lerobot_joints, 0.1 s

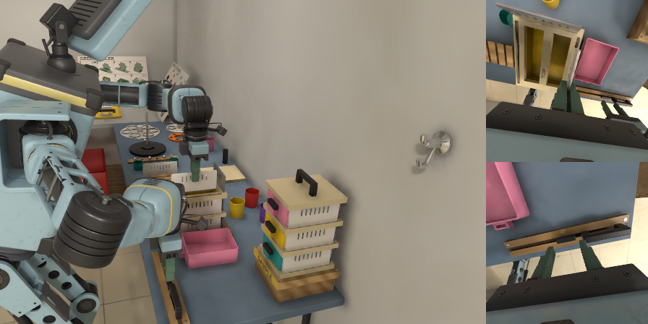R joints 106 80 -111 139 70 -74 62, 295 -329 69, 0 0 -100, 0 -100 0, 48. L joints 107 -6 -80 82 85 -100 88, 417 -115 214, 0 0 -100, 0 -100 0, 4. Torso joints 453. Base. Camera 144 -1156 738, 34 85 -40, 94 -35 6
{"right_j1.pos": 106.3, "right_j2.pos": 79.8, "right_j3.pos": -111.2, "right_j4.pos": 138.9, "right_j5.pos": 69.5, "right_j6.pos": -74.0, "right_j7.pos": 62.1, "right_grip.pos": 43, "left_j1.pos": 107.2, "left_j2.pos": -6.1, "left_j3.pos": -80.2, "left_j4.pos": 82.4, "left_j5.pos": 85.0, "left_j6.pos": -99.8, "left_j7.pos": 87.7, "left_grip.pos": 3, "t1.pos": 452.8, "forward.pos": 0.0, "left.pos": 0.0, "turn_left.pos": 0.0}

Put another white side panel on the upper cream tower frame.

{"right_j1.pos": 106.5, "right_j2.pos": 80.0, "right_j3.pos": -111.1, "right_j4.pos": 139.1, "right_j5.pos": 69.7, "right_j6.pos": -74.1, "right_j7.pos": 62.0, "right_grip.pos": 43, "left_j1.pos": 108.3, "left_j2.pos": -6.7, "left_j3.pos": -80.9, "left_j4.pos": 81.4, "left_j5.pos": 85.9, "left_j6.pos": -98.9, "left_j7.pos": 87.6, "left_grip.pos": 0, "t1.pos": 451.8, "forward.pos": 0.0, "left.pos": 0.0, "turn_left.pos": 0.0}
